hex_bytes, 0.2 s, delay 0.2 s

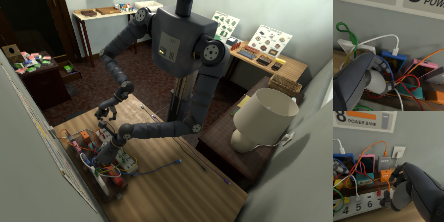R -252 705 561, -4 87 -49, -97 -16 -19, 15, tips 18 25 106, 17 68 108, 6 44 74, -10 40 66, -21 39 60. L -250 742 373, -54 78 31, 27 -18 95, 13, tips 15 -27 124, 15 -66 125, 6 -43 74, -10 -40 66, -21 -39 59. Base. Camera 856, 9 72 69, 99 -12 0

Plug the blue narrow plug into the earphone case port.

800800800800800800D5980080080080080080080080080080080080080080080081782374B7FE712945E5F8018138047FA7EC80B80080080080080C8067FE80380C800800800
